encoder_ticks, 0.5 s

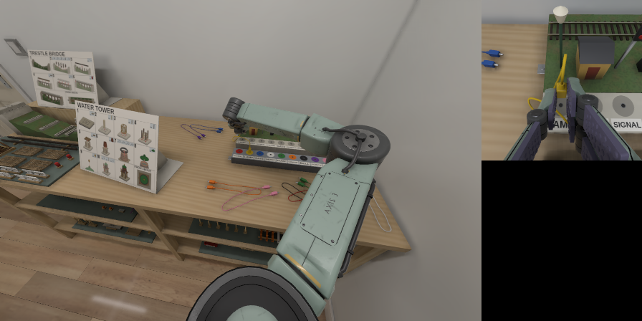R joints 37 106 -94 97 -116 64 72, 911 109 111, 70 0 -71, -1 -100 0, 11. Torso joints 617. Base. Camera 238 13 533, 72 11 -68, 15 -99 0
2468,3258,976,3155,724,2780,2864,11,617,0,0,2048

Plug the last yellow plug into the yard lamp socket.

2465,3228,946,3172,676,2770,2898,0,617,0,0,2048
